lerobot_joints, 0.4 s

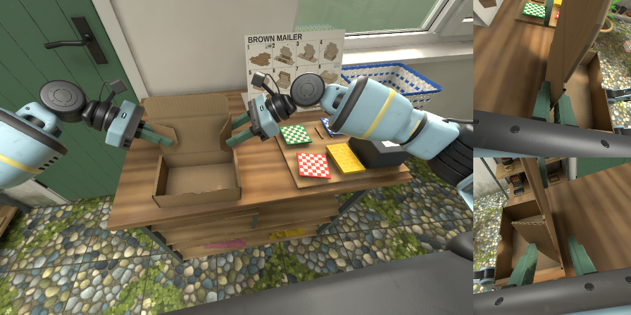R joints 102 42 -73 95 113 -50 -46, 565 -63 131, 9 82 -56, 99 -10 1, 45. L joints 95 37 -58 81 115 -73 -62, 577 103 130, -9 -82 -57, -99 10 0, 7. Torso joints 356. Base. Head -10 50. Camera 207 -14 472, 63 -11 -77, -18 -98 0
{"right_j1.pos": 101.7, "right_j2.pos": 41.7, "right_j3.pos": -73.3, "right_j4.pos": 94.8, "right_j5.pos": 112.7, "right_j6.pos": -50.2, "right_j7.pos": -46.2, "right_grip.pos": 40, "left_j1.pos": 94.9, "left_j2.pos": 36.7, "left_j3.pos": -58.2, "left_j4.pos": 81.0, "left_j5.pos": 114.9, "left_j6.pos": -73.0, "left_j7.pos": -62.2, "left_grip.pos": 7, "t1.pos": 356.4, "forward.pos": 0.0, "left.pos": 0.0, "turn_left.pos": 0.0, "pan.pos": -10.2, "tilt.pos": 50.5}

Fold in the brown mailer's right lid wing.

{"right_j1.pos": 102.6, "right_j2.pos": 35.8, "right_j3.pos": -73.5, "right_j4.pos": 90.1, "right_j5.pos": 112.9, "right_j6.pos": -51.9, "right_j7.pos": -47.8, "right_grip.pos": 40, "left_j1.pos": 95.0, "left_j2.pos": 36.5, "left_j3.pos": -58.2, "left_j4.pos": 81.0, "left_j5.pos": 115.1, "left_j6.pos": -73.1, "left_j7.pos": -62.4, "left_grip.pos": 0, "t1.pos": 356.0, "forward.pos": -0.1, "left.pos": -0.1, "turn_left.pos": 0.0, "pan.pos": -10.1, "tilt.pos": 50.3}
